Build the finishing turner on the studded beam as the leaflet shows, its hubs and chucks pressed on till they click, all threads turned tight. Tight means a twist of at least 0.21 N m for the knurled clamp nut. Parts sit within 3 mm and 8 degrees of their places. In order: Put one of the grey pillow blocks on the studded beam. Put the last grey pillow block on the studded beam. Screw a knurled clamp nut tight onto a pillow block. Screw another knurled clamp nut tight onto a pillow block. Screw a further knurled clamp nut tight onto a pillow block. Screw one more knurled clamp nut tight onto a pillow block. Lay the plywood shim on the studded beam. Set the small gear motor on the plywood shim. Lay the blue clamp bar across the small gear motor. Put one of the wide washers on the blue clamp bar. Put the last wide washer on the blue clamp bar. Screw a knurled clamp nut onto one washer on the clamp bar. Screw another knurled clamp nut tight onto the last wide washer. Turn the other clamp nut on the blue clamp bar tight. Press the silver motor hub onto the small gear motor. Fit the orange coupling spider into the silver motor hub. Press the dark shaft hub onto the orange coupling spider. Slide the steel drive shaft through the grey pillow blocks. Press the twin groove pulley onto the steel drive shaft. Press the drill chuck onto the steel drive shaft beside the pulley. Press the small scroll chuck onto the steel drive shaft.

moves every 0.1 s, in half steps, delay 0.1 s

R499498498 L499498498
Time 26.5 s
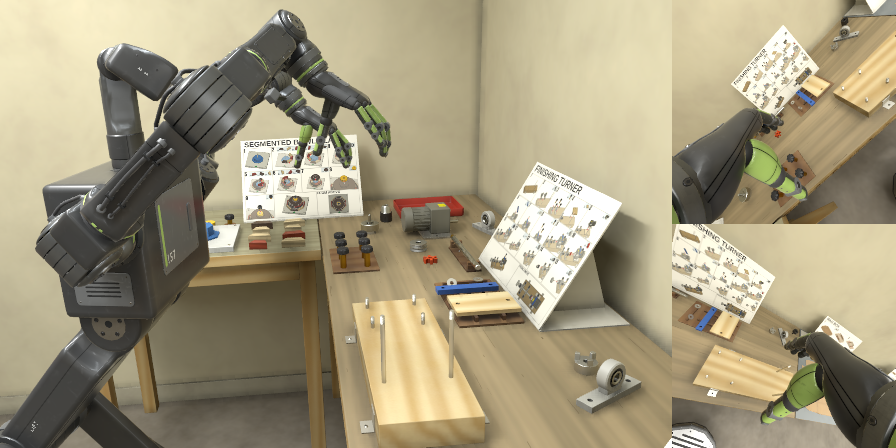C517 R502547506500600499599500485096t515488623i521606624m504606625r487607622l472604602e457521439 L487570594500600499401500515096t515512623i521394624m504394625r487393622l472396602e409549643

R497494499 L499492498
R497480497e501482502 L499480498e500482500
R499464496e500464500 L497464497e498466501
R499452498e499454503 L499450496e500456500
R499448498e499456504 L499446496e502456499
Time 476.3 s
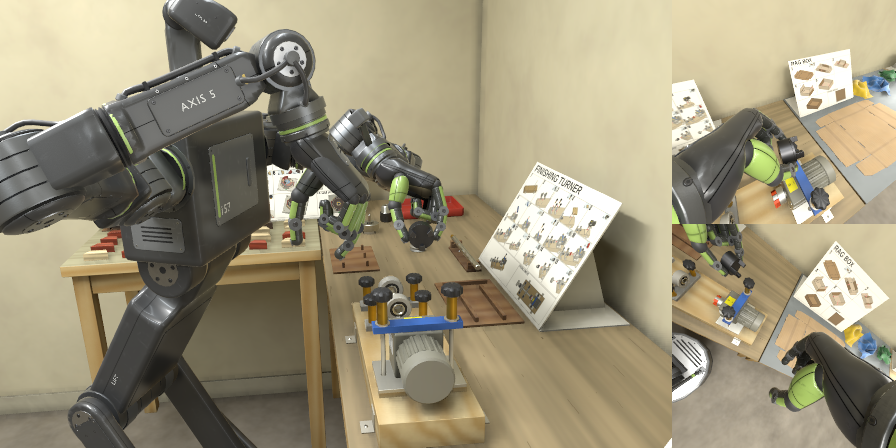C517 R491561429467594500594533500026t515518624i515575626m507544574r490540566l478539560e421532397 L527576478501581442400504504020t515478624i515431625m507455563r490457556l478458551e521571575

B476501534
B487501520
hold
hold
hold
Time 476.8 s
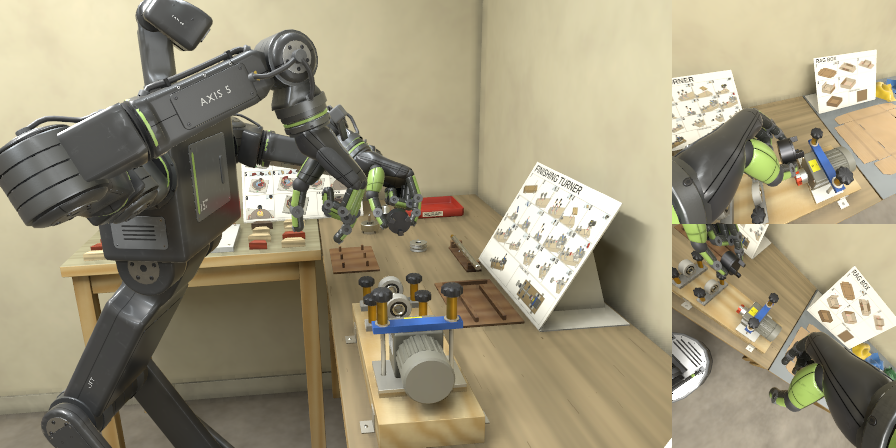C517 R491561439467594497594533508026t515518624i515575626m507544574r490540566l478539560e423532400 L522576491506581442400504495020t515478624i515431625m507455563r490457556l478458551e511571584

hold
hold
L494498506
L499504504500498500500
L501520504
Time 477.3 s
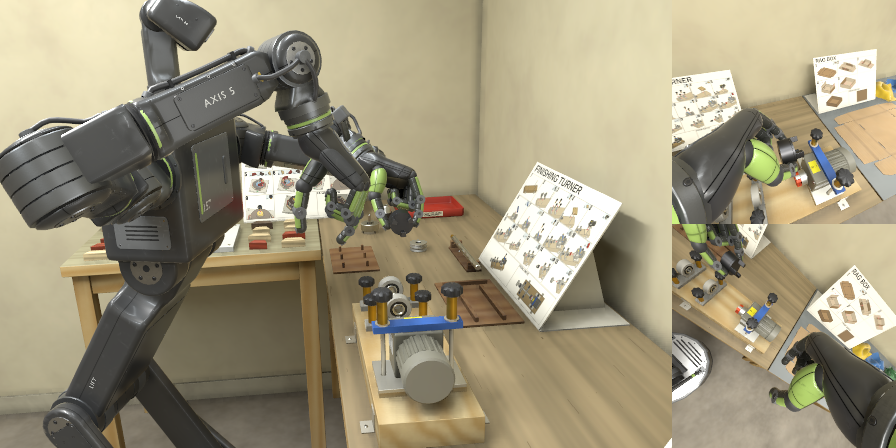C517 R491561438467594497594533508026t515518624i515575626m507544574r490540566l478539560e423532400 L523576490506581442400504495020t515478624i515431625m507455563r490457556l478458551e512572584

R503500501 L501538504
L499556504
L498568507
L498576507e485538519
L497582505e483538518
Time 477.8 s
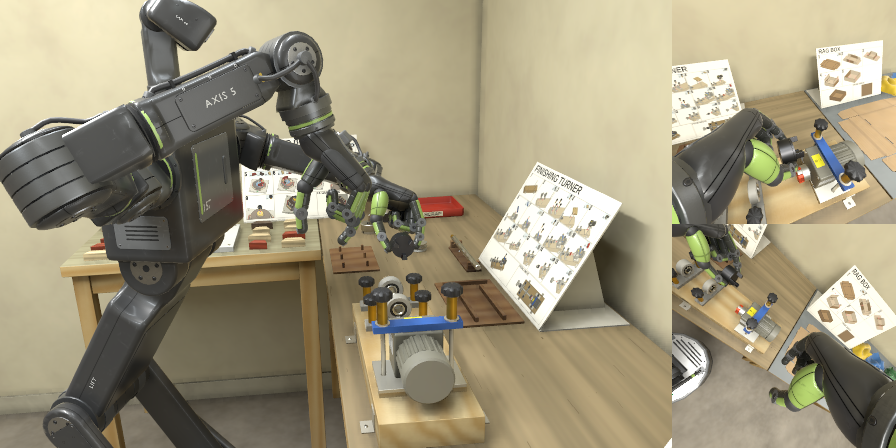C517 R492562438467594497594533508026t515518624i515575626m507544574r490540566l478539560e423532400 L524591491506581442400504494020t515478624i515431625m507455563r490457556l478458551e508581588

L499584503e479542515
L499584504e478542515
L499584504501500497500e477540514
L497578503e478536511
L499566504e482530508
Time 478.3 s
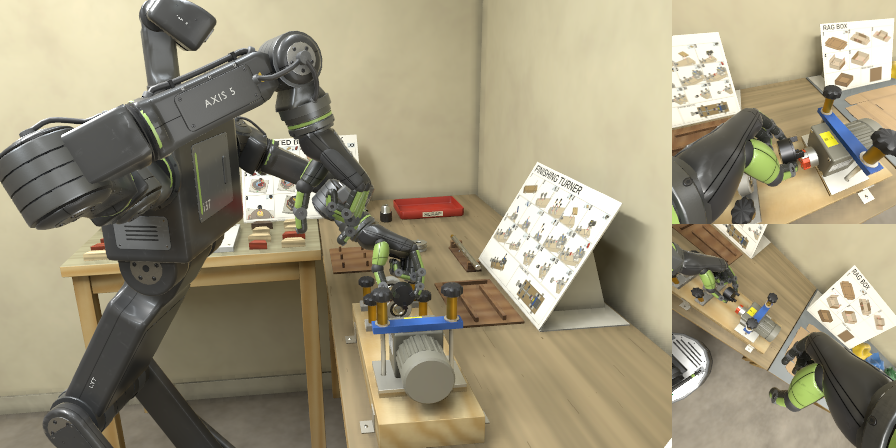C517 R492562438467594497594533508026t515518624i515575626m507544574r490540566l478539560e423532400 L524612491507582443400504494020t515478624i515431625m507455563r490457556l478458551e504590592

L499552504e485524507
L497532503e490514503
L499518503
L499508503
hold
